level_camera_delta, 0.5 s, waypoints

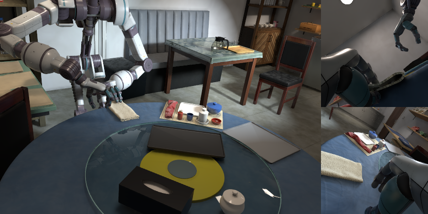R -269 673 1375, 14 99 2, 98 -14 15, 49, tips 21 23 153, 30 93 155, 5 93 155. L -212 782 1659, 49 45 -75, -25 89 37, 8, tips 20 -44 152, 30 -73 154, 6 -72 153. Base. Camera 794, 4 43 90, 100 -9 0

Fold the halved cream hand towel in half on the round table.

R501499499500500500499t500500500i500500500m500500500 L500502502501500500492t502483495i499513497m501505499 B500500500
